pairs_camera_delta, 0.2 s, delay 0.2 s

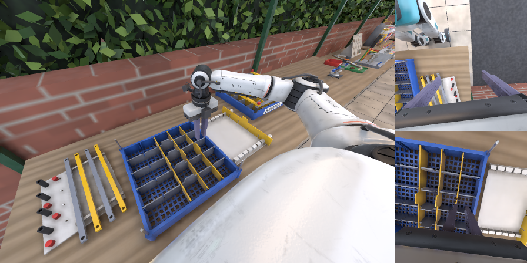R 13 15 594, 0 72 69, 83 -39 40, 22. L -464 251 115, 0 72 70, -78 44 -45, 128. Base. Head -38 44. Camera 558, 0 -72 -70

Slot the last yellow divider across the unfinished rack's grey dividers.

R: position x=+98 y=-47 z=+53 rotation rx=+0.1 ry=+0.2 rz=-0.2 | L: position x=+0 y=+0 z=+0 rotation rx=+0.0 ry=+0.0 rz=+0.0 | base forward=+0 left=+0 turn_left=+0.0
